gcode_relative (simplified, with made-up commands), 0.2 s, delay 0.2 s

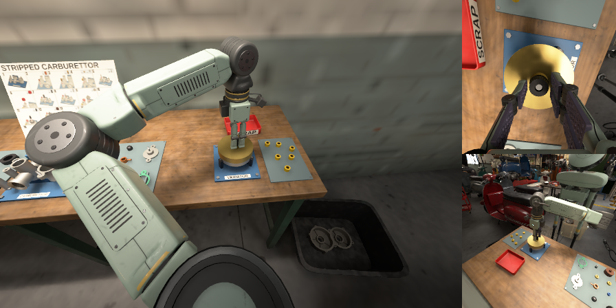R 653 -61 116, 0 0 -100, -99 -15 0, 37. Base. Head -5 46. Camera 235 -7 483, 69 -6 -72, -9 -100 0

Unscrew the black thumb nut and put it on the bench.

G91 G1 X0.2 Y0.0 Z-0.8 A0.0 B0.0 C-25.7 S36.7
